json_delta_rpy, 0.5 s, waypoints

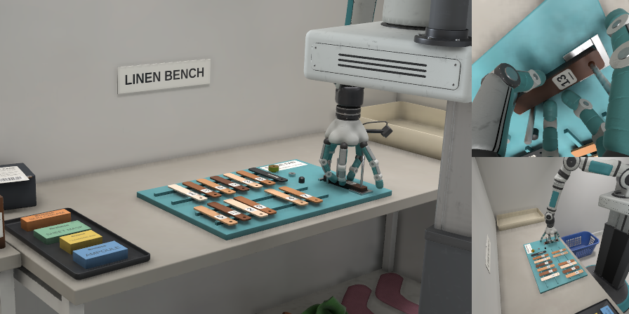R 402 -370 38, 0 0 -100, 22 98 0, 29, tips 0 -23 147, 89 -29 145, 13 18 146, -13 18 146, -89 -29 145. Camera -512 1264 596, 59 -77 -27, -79 -61 3

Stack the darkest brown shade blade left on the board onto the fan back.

{"arm": {"position": {"x": 23.3, "y": 35.0, "z": 63.5}, "rotation": {"roll": -0.1, "pitch": 0.0, "yaw": 0.0}, "grip": 0.23, "thumb": {"thumb_x": 0.0, "thumb_y": -4.0, "thumb_z": 0.0}, "index": {"index_x": 21.4, "index_y": -6.5, "index_z": -14.3}, "middle": {"middle_x": 2.3, "middle_y": 3.1, "middle_z": 0.0}, "ring": {"ring_x": -2.7, "ring_y": 3.2, "ring_z": 0.0}, "little": {"little_x": -20.3, "little_y": -6.5, "little_z": -12.6}}}
